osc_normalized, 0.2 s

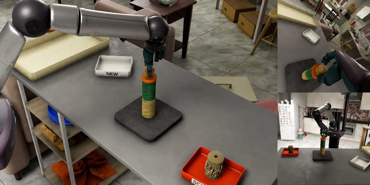R 645 125 241, 0 -2 -100, 25 97 -2, 43, tips 15 18 124, 24 75 125, 7 75 126, -10 40 66, -21 39 60. Base. Camera 371 -842 889, 19 78 -60, 97 -24 0

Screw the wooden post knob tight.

[-0.001, 0.003, 0.002, 0.006, -0.001, -0.003, 0.32, 0.001, -0.035, 0.001, 0.000, 0.032, 0.001, 0.000, 0.036, -0.005, 0.000, 0.000, 0.000, 0.000, 0.000, 0.000, 0.000, 0.000, 0.000]
